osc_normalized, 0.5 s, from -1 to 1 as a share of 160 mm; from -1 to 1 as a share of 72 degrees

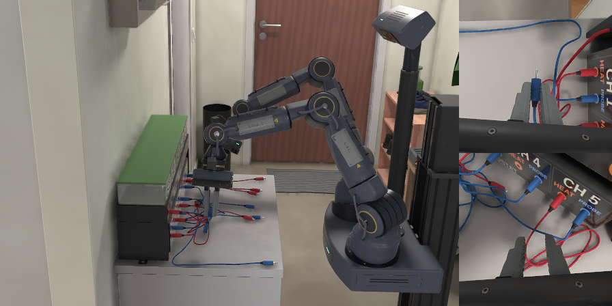R 555 -201 81, 42 38 -82, 68 -74 0, 25. L 546 194 103, 5 34 -94, 99 -13 0, 11. Base. Camera 471 1699 858, 1 -93 -36, -100 -2 1

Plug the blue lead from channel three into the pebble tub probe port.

[-0.415, 0.155, -0.027, 0.003, -0.005, 0.708, 0.55, 0.120, -0.239, 0.231, 0.062, -0.038, -0.532, 1.00, 0.000, 0.000, 0.000]
